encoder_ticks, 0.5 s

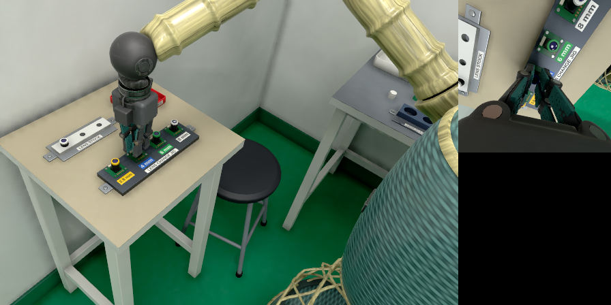R joints 120 4 63 90 122 68 154, 692 203 855, 0 1 -100, -99 -16 0, 13. Torso joints 453. Base. Camera 230 625 1480, 33 -63 -71, -80 -59 15
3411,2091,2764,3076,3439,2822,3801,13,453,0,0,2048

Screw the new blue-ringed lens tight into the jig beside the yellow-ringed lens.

3396,2097,2782,3076,3420,2838,3678,24,453,0,0,2048
